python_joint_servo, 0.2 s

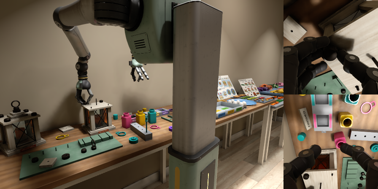R joints 115 39 -120 116 -70 12 -12, 478 -199 323, -1 0 -100, -100 7 1, 29, tips 0 -24 145, 23 102 129, 0 23 146, -23 101 131. L joints 99 11 -135 70 -51 22 -157, 627 136 190, 0 0 -100, -66 -75 0, 22, tips 0 19 145, 23 -11 145, 0 -21 148, -23 -12 145. Torso joints 922. Base. Camera -416 543 426, 74 -65 -18, -66 -75 -2
right.servo_j([2.002, 0.679, -2.086, 2.018, -1.219, 0.203, -0.216])
right.gripper.move(0.029)
right.move_thumb(0.000, -0.024, 0.145)
right.move_index(0.023, 0.102, 0.129)
right.move_middle(0.000, 0.023, 0.146)
right.move_ring(-0.023, 0.101, 0.131)
left.servo_j([1.728, 0.186, -2.352, 1.225, -0.887, 0.380, -2.745])
left.gripper.move(0.022)
left.move_thumb(0.000, 0.019, 0.145)
left.move_index(0.023, -0.011, 0.145)
left.move_middle(0.000, -0.021, 0.148)
left.move_ring(-0.023, -0.012, 0.145)
torso.move(0.922)
base.move(0.000, 0.000, 0.000)

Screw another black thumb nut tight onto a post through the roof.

right.gripper.move(0.030)
right.move_thumb(0.000, -0.025, 0.145)
right.move_index(0.023, 0.102, 0.130)
right.move_middle(0.000, 0.022, 0.146)
right.move_ring(-0.023, 0.104, 0.128)
left.servo_j([1.696, 0.209, -2.279, 1.206, -0.956, 0.342, -2.489])
left.gripper.move(0.023)
left.move_thumb(0.000, 0.020, 0.145)
left.move_index(0.023, -0.012, 0.145)
left.move_middle(0.000, -0.022, 0.148)
left.move_ring(-0.023, -0.013, 0.145)
